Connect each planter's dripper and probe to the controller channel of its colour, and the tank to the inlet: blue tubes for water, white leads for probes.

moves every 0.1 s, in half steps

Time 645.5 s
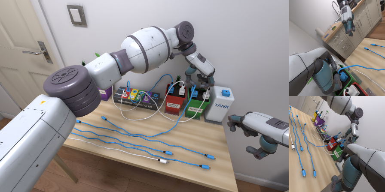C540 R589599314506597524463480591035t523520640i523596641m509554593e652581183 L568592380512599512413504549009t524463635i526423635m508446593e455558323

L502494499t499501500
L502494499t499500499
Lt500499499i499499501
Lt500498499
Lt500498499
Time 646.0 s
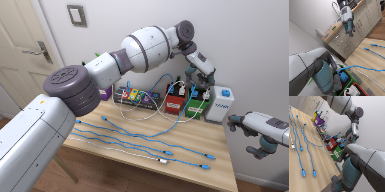C540 R589599314506597524463480591035t523520640i523596641m509554593e652581183 L569591380512599512413505549009t523463635i526422635m508446593e455557323

Lt500498498
Lt501499498
Lt501499499
Lt501499499
hold
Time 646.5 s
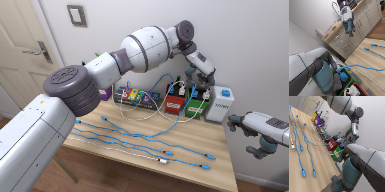C540 R589599314506597524463480591035t523520640i523596641m509554593e652581183 L569591380512599512413505549007t524461633i526422636m508446593e455557323

Lt500501500i500502500
Li501505500
L500498500i501505500
Li501505500
Li500505500
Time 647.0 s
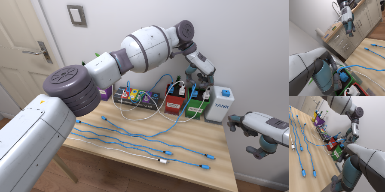C540 R589599314506597524463480591035t523520640i523596641m509554593e652581183 L569591380512599512413505549005t524462633i527427636m508446593e455557323

Li500505500
Li500505500
Li501505499
Li501505499
Li501505499
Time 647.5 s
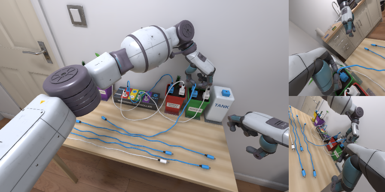C540 R589599314506597524463480591035t523520640i523596641m509554593e652581183 L569591380512599512413505549002t524462633i528435635m508446593e455557323

Lt500498500i500501500
Lt500492498i500503498m500500499
Lt501486496i501508495m500501496
Lt502482492i503514491
Lt502483493i503514492m500500496
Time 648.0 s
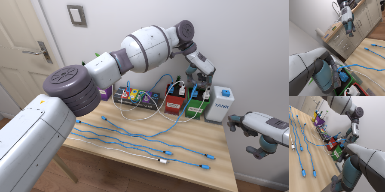C540 R589599314506597524463480591035t523520640i523596641m509554593e652581183 L569591380512599512413505549000t524455632i529439633m508446590e455557323

Lt503483492i503514491m500500496
Lm500500496
Lt503484492m500500496
Lm500500496
Lm500500496
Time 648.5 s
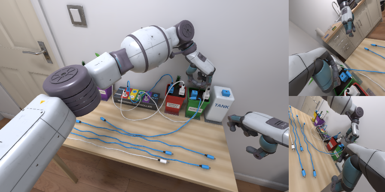C540 R589599314506597524463480591035t523520640i523596641m509554593e652581183 L569591380512599512413505549000t524453632i529440634m509446584e455557323

Lt503486493i502509493m500500496
L500498500m500499497
hold
Lt502491496i501505496m500499497
Lt502496497i501502498m500499497
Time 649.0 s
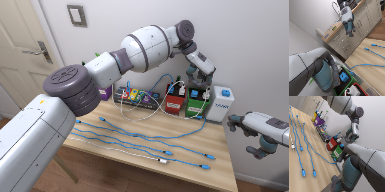C540 R589599314506597524463480591035t523520640i523596641m509554593e652581183 L569591380512599512413505549000t523452632i529439634m509445579e455557323

Lt501499499i500499500m500499497
Lt501502500i500497501m500499498
R494498502t501502496i501498496 L499494496t501502500i500496501m500500501
R473496511498500504500t501505493i502494494 L495472481t500505500i499493501m500501505
R446492519499502508500t501509494i502491495 L489444460t500508501i498487501m500499509
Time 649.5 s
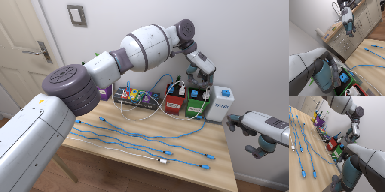C540 R587599315505597523463480591031t524522637i524594638m509554593e652582185 L568589378512599512413505549000t524455632i529434635m509444578e453556323

R418490528497504512500t500510497i501490498e490526579 L478420436500498500500t500510501i498485501m500501509e437458504
R401486532495504514500t500509499i500494499e485528598 L458418424499492498500m500500507e410454504
R393484535494504515500i501495500e478530608 L422444439497478500500i499495500m500500507e368466506
R391486536495504516500i500497500e472530608 L387486466494464499500t500501500m500501506e342488502
R393486538495504516500t501500500 L368520494492456499500e333498493
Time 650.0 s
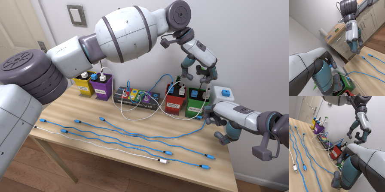C540 R563596322493598520469479593015t524534633i526583635m509554593e647589209 L554574364510599513407504537012t524465633i526419635m509445591e427548324

R391486536495504516500t500501500 L364536504492454499500t500499500e334506482
R393486535495504516500t500498499i500498499 L365538509492452499500i500501500e345506474
R395488534497504515500t500503498i501494498m500500498 L367540508492452499500e352504463
R396484536497504515500t500499500i500499500m499500500 L368536509492452499500
R395486534498504517500t500503499i500497499m500500499 L365538509493452501500
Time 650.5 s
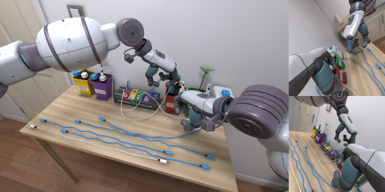C540 R535592331480597516475479595011t524535632i526579634m509554592e636595235 L520583365506599510400507495010t524464633i526420635m509446593e388548317

R393488535495506516500t500500501i500503501m500500501 L365538509493452501500e383504447
R393488535495506516500m500500501e438512589 L367538508493452501500e386502442
R394486537497504515500e436508583 L367536508494452502500e394506438
R396484536498504517500e431510577 L368536509494450502500e401510435
R395488534496504518500e428514574 L368538509494450502500e408514434
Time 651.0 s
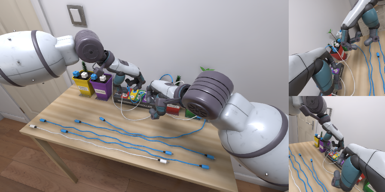C540 R507588340467593513482480596013t524535633i526581635m508554593e619598258 L486593367502600506412505453010t524464633i526420635m509446593e360550302

R395488534496504518500e426512571 L368538509493452501500e414516432
R395488534497504515500e423510567 L368540509494452502500e422520432
R395488534497504515500e421510564 L371546507494454502500e428524434
R395486534496506518500e415510561 L384564507496458501500e439528441
R396486536496506518500e416510555 L404588507496466501500e452534451
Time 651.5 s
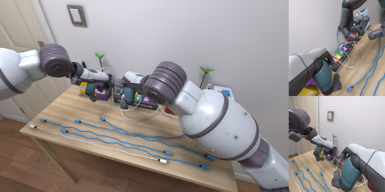C540 R480585349454588511488482598013t524535633i526581635m508554593e599600275 L453605369501600501438502422010t524464633i526420635m509446593e340556285

R394488537498506517500e415508551 L440612504498478501500e472536471
R400490535497504515500e419506545 L471624502500490503500e487536490
R417492527498504514500e429508535 L493610501e498530501
R442492520499502511500e452506522 L498578501e501522504
R472496509e475504510 L502538499500500500500e501510502
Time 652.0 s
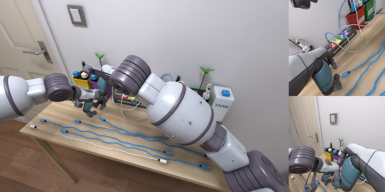C540 R457582357444582509494485599013t524535633i526581635m508554593e581601285 L445631370500600500446500416010t524464633i526420635m509446593e337564282

hold
hold
L500500500
hold
hold
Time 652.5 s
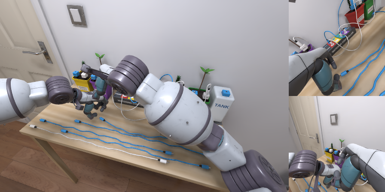C540 R456582357443582510494484599013t524535633i526581635m508554593e580602285 L445633369500600500446500416010t524464633i526420635m509446593e337565282

L505514496
L512530493
L512542493500502500500
L506540498
L502530499
